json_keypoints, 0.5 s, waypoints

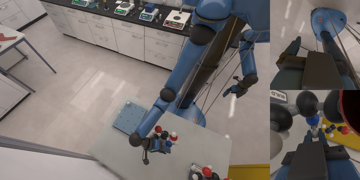R 573 -330 168, 10 82 -57, -10 58 81, 25. L 84 215 63, 0 0 -100, 0 -100 0, 94. Base. Camera 676 -455 1002, -52 -12 -84, -12 99 -6
{"right": {"points": [561.1, -427.8, 236.7, 574.8, -343.1, 149.8, 570.4, -316.9, 186.5]}, "left": {"points": [84.4, 214.7, 182.5, 84.4, 157.7, 62.5, 84.1, 271.7, 62.5]}, "base": [0.0, 0.0, 0.000]}

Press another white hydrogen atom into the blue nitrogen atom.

{"right": {"points": [563.7, -427.5, 235.4, 572.5, -335.2, 158.6, 570.7, -323.7, 174.8]}, "left": {"points": [81.1, 215.6, 182.9, 81.6, 158.4, 63.0, 81.3, 272.4, 62.8]}, "base": [-1.3, 0.5, -0.001]}
